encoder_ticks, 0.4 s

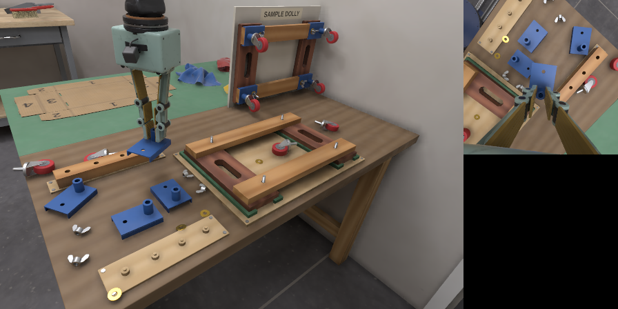R joints -9 55 74 1 51 67, 969 154 942, 0 1 -100, 85 52 0, 21. Torso joints 180. Base. Camera 358 417 1297, 64 -55 -54, -62 -78 7
1944,2676,2889,2055,2629,2814,21,180,0,0,2048

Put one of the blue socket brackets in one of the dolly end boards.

1961,2672,2899,2050,2622,2438,10,180,0,0,2048
